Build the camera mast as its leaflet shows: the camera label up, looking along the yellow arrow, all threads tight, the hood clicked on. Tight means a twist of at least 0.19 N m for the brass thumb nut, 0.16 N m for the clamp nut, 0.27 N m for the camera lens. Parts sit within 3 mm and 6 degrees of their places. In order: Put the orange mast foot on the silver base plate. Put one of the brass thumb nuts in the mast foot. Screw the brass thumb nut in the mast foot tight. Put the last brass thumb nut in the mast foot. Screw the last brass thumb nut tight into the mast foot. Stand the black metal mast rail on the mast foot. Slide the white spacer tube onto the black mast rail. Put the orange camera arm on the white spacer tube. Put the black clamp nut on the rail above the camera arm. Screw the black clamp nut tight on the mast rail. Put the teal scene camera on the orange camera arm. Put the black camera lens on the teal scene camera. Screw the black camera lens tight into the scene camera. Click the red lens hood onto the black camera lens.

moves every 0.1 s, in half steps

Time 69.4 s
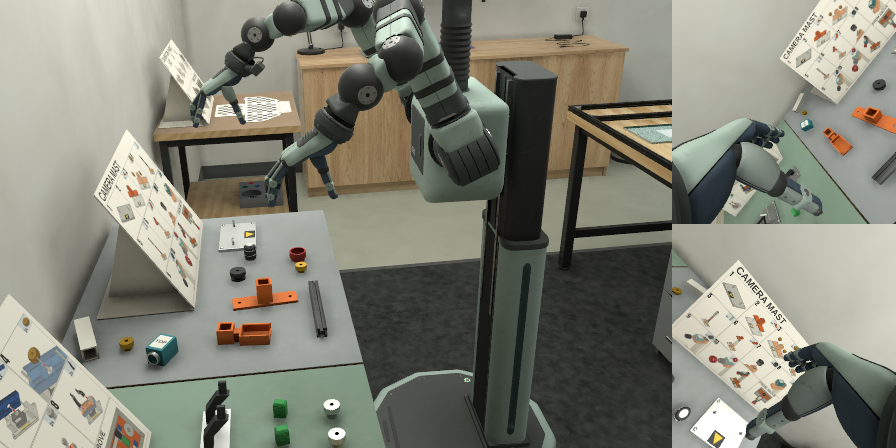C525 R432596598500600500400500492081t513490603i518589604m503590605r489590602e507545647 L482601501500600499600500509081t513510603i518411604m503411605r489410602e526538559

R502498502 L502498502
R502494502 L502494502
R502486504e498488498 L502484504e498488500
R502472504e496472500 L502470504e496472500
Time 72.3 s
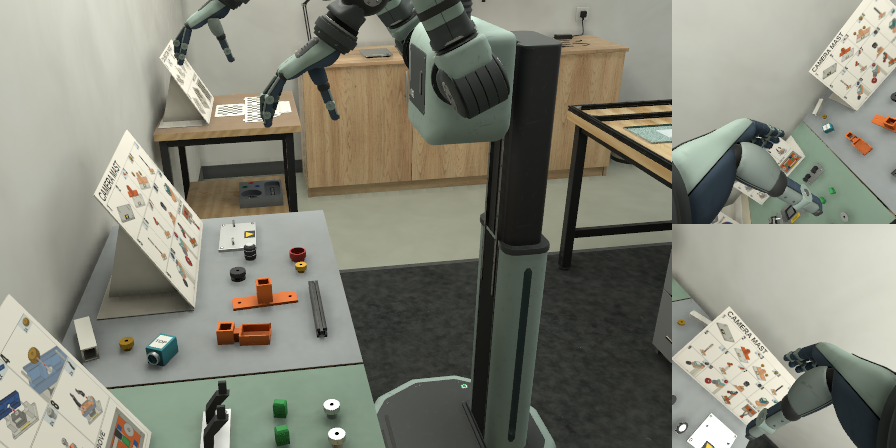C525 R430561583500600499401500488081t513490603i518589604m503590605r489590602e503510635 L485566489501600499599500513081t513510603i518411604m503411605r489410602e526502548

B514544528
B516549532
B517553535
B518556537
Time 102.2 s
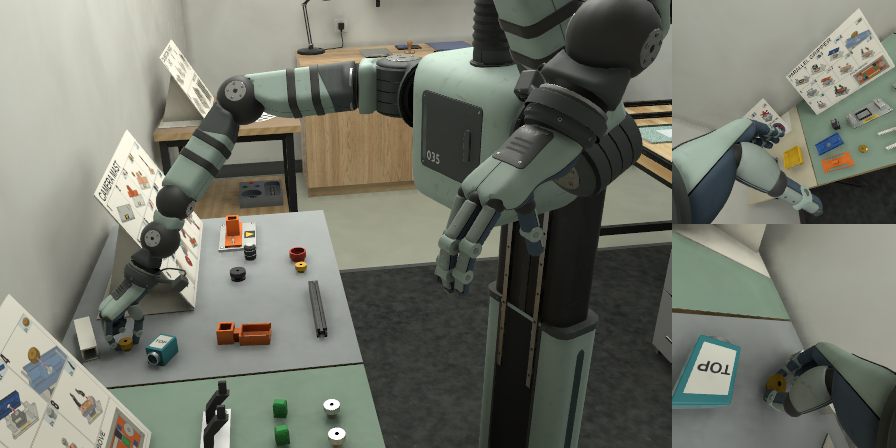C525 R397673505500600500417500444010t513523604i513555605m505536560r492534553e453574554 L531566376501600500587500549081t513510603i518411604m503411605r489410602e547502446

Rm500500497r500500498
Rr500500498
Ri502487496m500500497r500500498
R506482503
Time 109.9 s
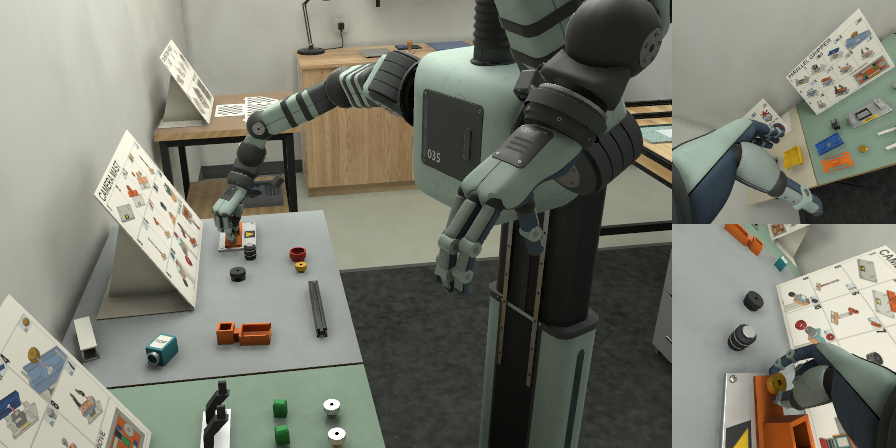C525 R432669606501600501438501421003t502529605i525550605m505538557r492535552e501584617 L531566376501600500587500549081t513510603i518411604m503411605r489410602e547502446

hold
Rt511509498i494490496r500500501
Rt511510497i494489495
Rt511511496i493489494
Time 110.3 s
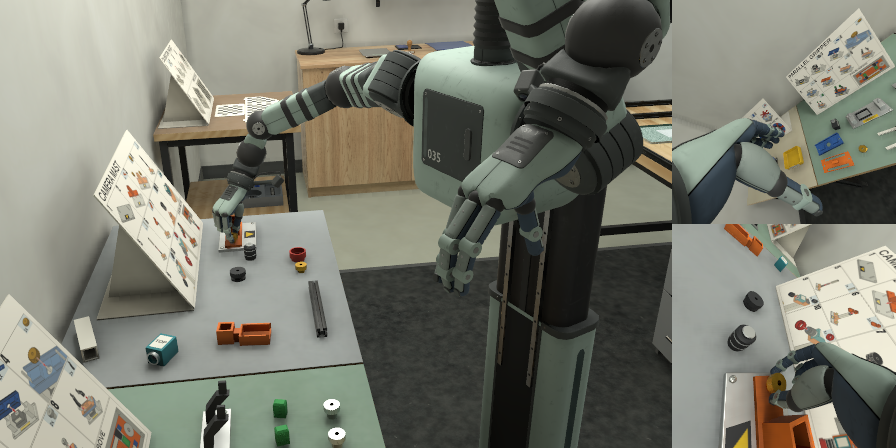C525 R432669606501600501438501421007t506526605i522553606m505538558r492535552e501584617 L531566376501600500587500549081t513510603i518411604m503411605r489410602e547502446

Rt511512496
Rt510513495i494487495
Rt509514495
hold
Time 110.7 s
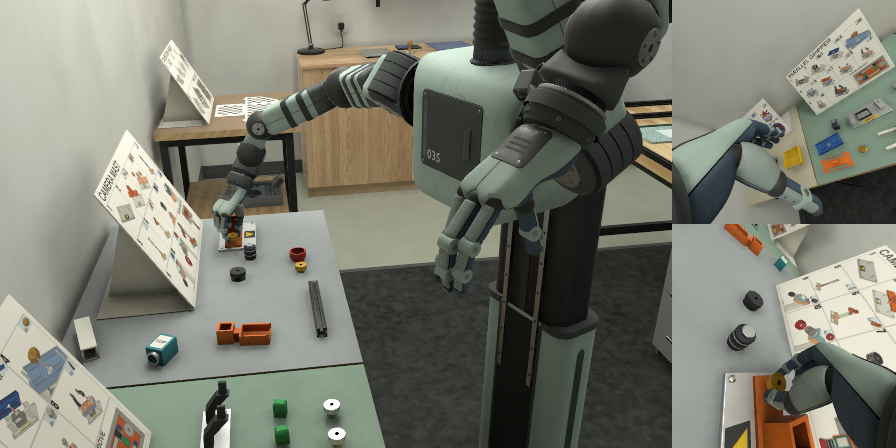C525 R432669606500600501438501421010t514524605i514555605m505538558r492535553e501584617 L531566376501600500587500549081t513510603i518411604m503411605r489410602e547502446

Rt502499500i498500500
Rt500496500i498503500
Rt500495500i499504500
Rt496496500i502503500
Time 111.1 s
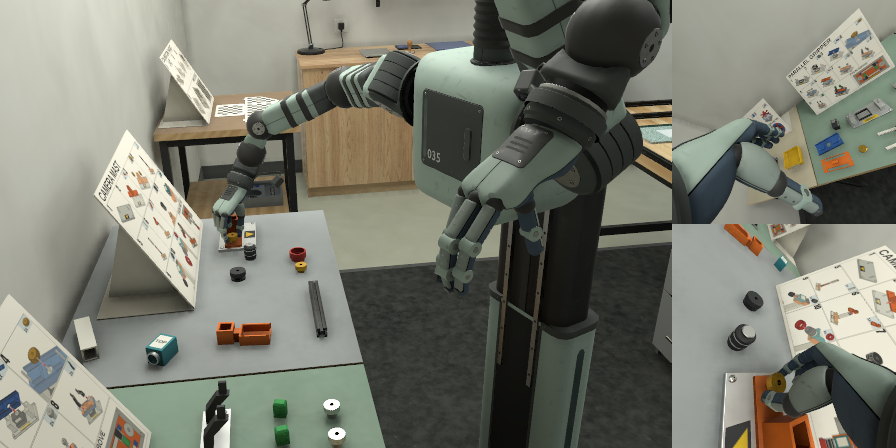C525 R432669606500600501438501421016t515520605i512559605m505538558r492535553e501584617 L531566376501600500587500549081t513510603i518411604m503411605r489410602e547502446

Rt490499500i509500500
Rt485504500i513496500
Rt486507500i513493500
Rt494509499i507492499
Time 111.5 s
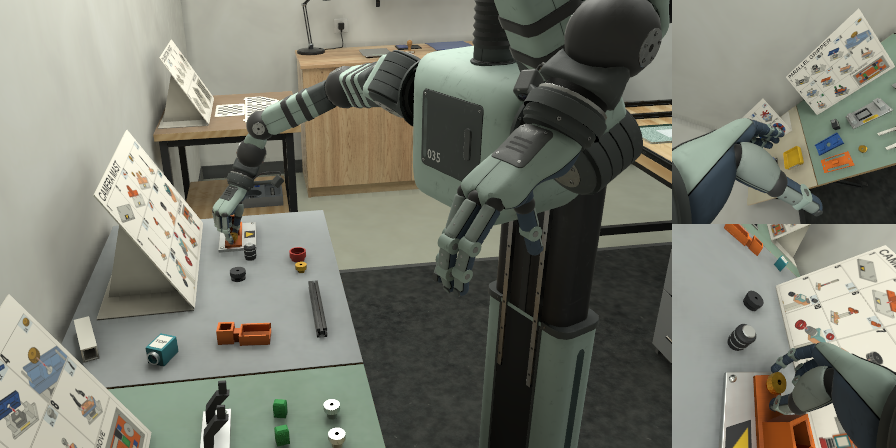C525 R432669607500600501438501421011t499523605i526555606m505538558r492535553e501584617 L531566376501600500587500549081t513510603i518411604m503411605r489410602e547502446

Rt503512499i499489498
Rt510514498i493486496
Rt512509499
Ri493490496
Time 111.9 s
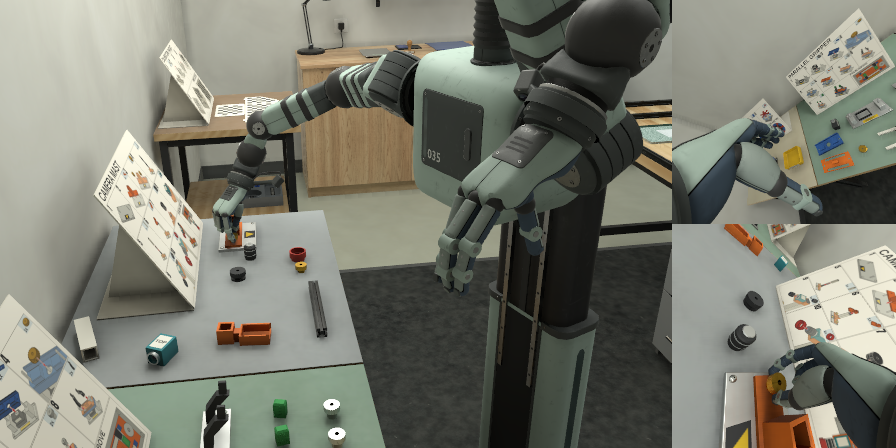C525 R432669606500600501438501421003t503528605i526550605m505538558r492535553e501584617 L531566376501600500587500549081t513510603i518411604m503411605r489410602e547502446

Rt511508498
Rt511509498i493490496
Rt511510496i493489495
Rt511512496i493489495
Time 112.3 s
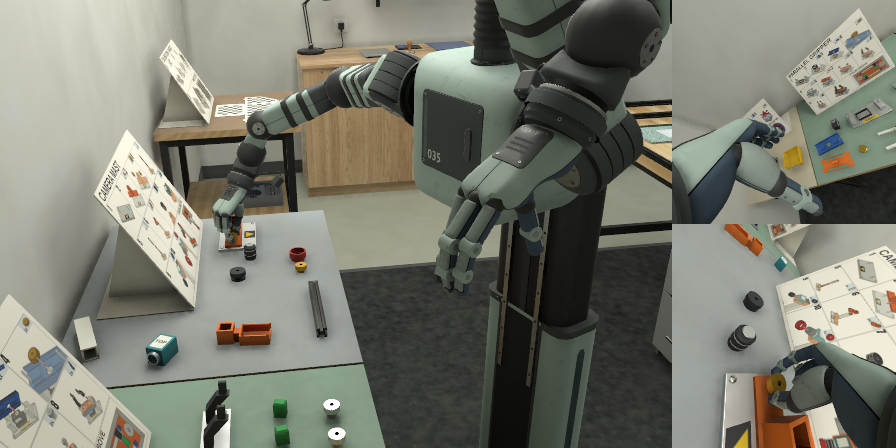C525 R432669606501600501438501421008t507525605i521553606m505538558r492535553e501584617 L531566376501600500587500549081t513510603i518411604m503411605r489410602e547502446

Rt511513495i494488495
Ri495487495
Rt508515495
Rt502500500i497500500
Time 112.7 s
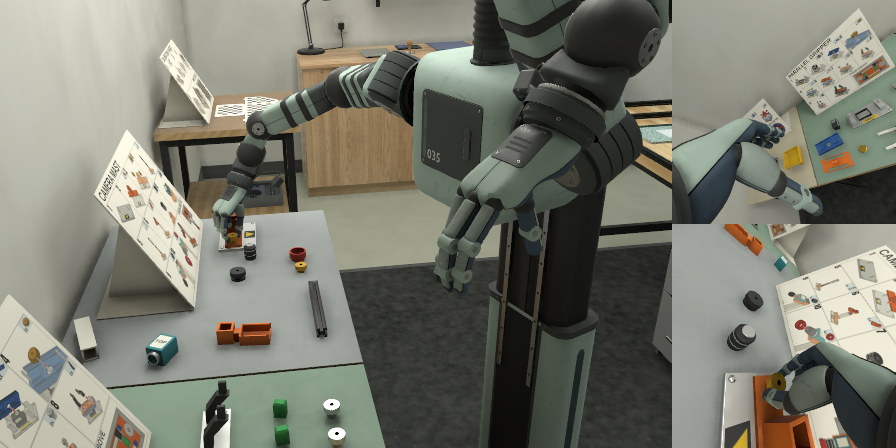C525 R432669606500600501438501421010t516524605i513555605m505538558r492535553e501584617 L531566376501600500587500549081t513510603i518411604m503411605r489410602e547502446

Rt500497500i499502500
Rt499495500i499504500
Rt498496500i501503500
Rt493498500i507501500
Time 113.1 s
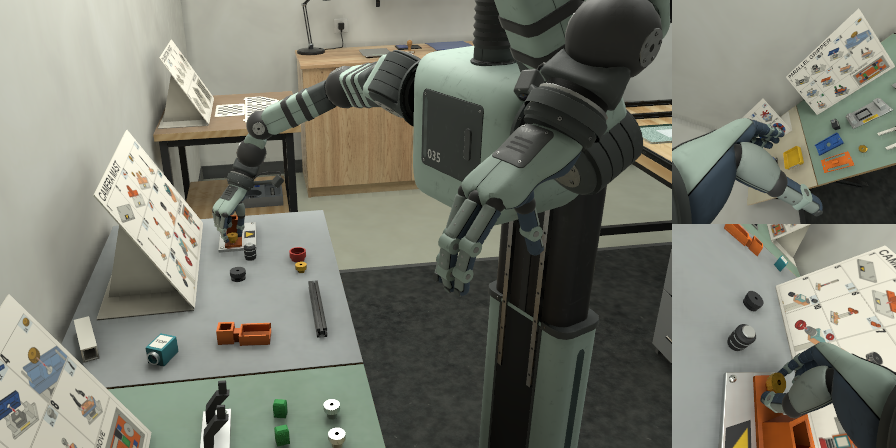C525 R432669607500600501438501421017t514519605i513559605m505538558r492535553e501584617 L531566376501600500587500549081t513510603i518411604m503411605r489410602e547502446

Rt487502500i512497500
Rt485506500i514494500
Rt489508499i509493499
Rt499510499i502491498
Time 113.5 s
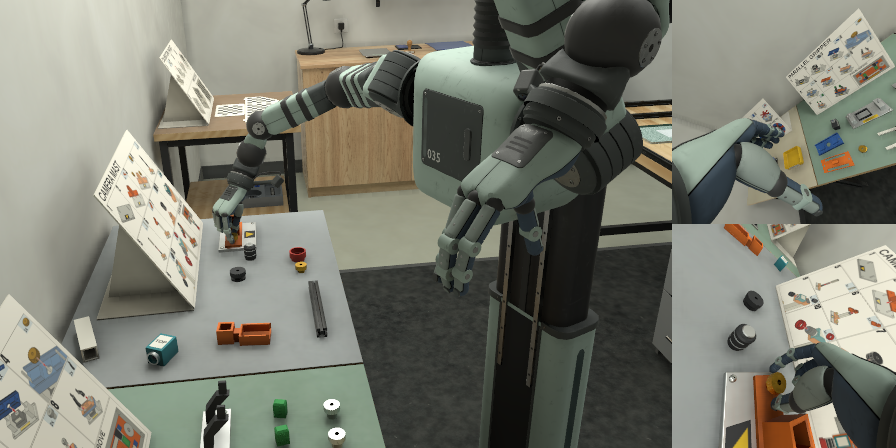C525 R432669607500600501438501421009t499525605i527553605m505538558r492535553e501584617 L531566376501600500587500549081t513510603i518411604m503411605r489410602e547502446

Rt508513499i495487497
Rt511514498i492486496
Rt511508499i493489497
Rt511508498
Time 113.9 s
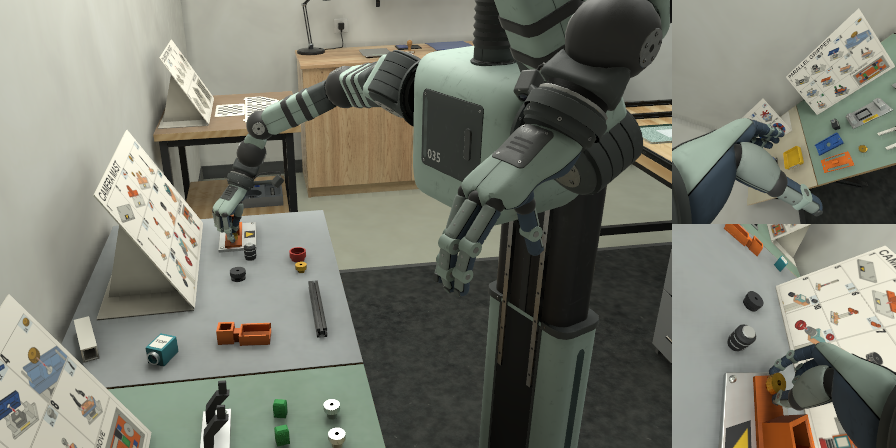C525 R432669606500600501438501421004t502528605i525551605m505538558r492535553e501584617 L531566376501600500587500549081t513510603i518411604m503411605r489410602e547502446

Rt512509498i494490496
Rt512510497i494489495
Ri493489495
Rt511512496i493488495
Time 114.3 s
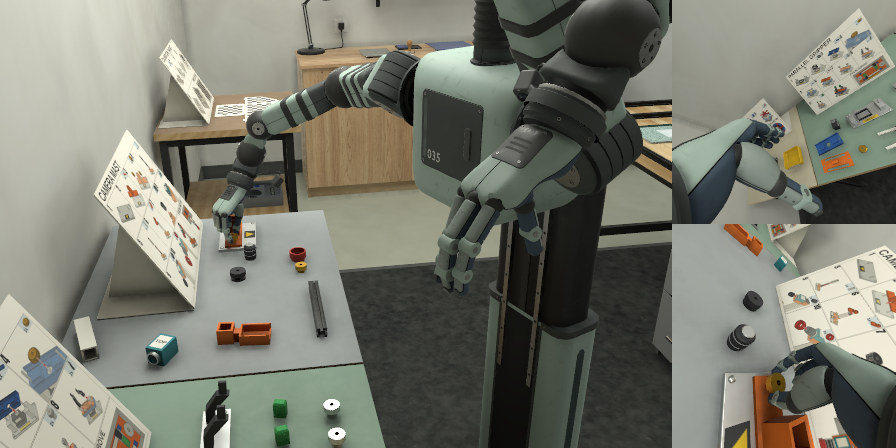C525 R432669606500600500438501421009t507525605i520554606m505538558r492535553e501584617 L531566376501600500587500549081t513510603i518411604m503411605r489410602e547502446

Rt511513495
Ri496486495
hold
R504498500t502499500i498501500
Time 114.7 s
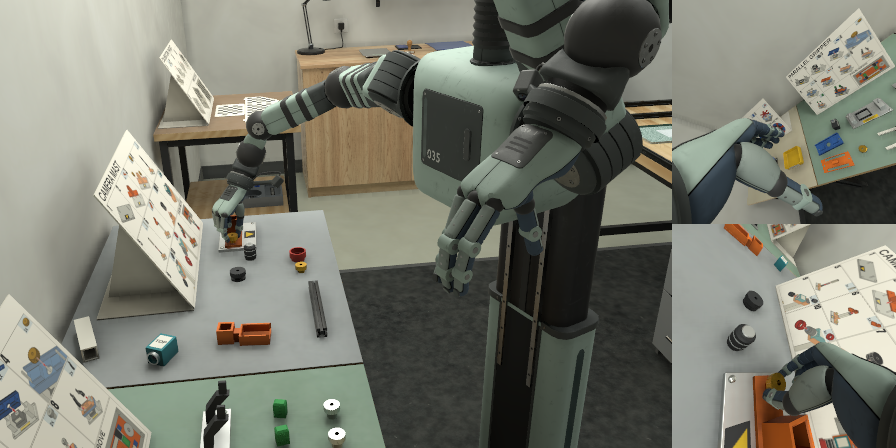C525 R432669606500600501438501421010t515524604i512555605m505538558r492535553e501584617 L531566376501600500587500549081t513510603i518411604m503411605r489410602e547502446

Rt500495500i499504500
hold
Rt495497500i504502500
Rt489500500i510499500
